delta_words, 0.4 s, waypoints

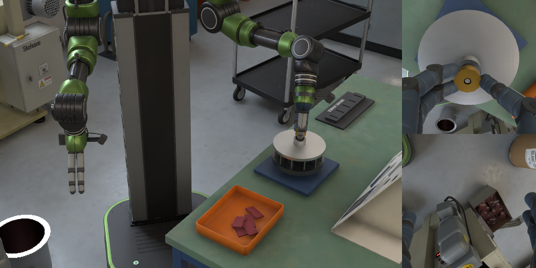R -343 1011 1299, 1 96 -27, 11 -27 -96, 126, tips 0 -75 146, 12 74 147, -12 74 147. L 287 939 1425, 1 100 1, -16 1 -99, 21, tips 0 20 144, 12 -19 146, -12 -18 145. Base. Camera 1084, 0 55 83, 100 0 0

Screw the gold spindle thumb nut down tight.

R right 0i500500500m500500500 L up 1 cw 45 close 14t500486495i500513496m500511497 B500500500
